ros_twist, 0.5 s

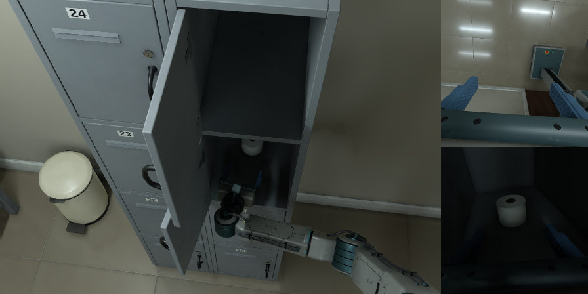R 467 -735 62, -14 -95 -27, -99 15 0, 93. L 353 529 735, 0 0 -100, 0 -100 0, 110. Camera 390 -30 1477, 10 -48 -87, -99 -14 -4

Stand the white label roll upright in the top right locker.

right_twist: {linear: {x: -0.003, y: -0.021, z: -0.007}, angular: {x: 0.00, y: 0.01, z: 0.01}}
right_gripper: {position: 0.093}
left_twist: {linear: {x: 0.000, y: 0.000, z: 0.000}, angular: {x: 0.00, y: 0.00, z: 0.00}}
left_gripper: {position: 0.110}
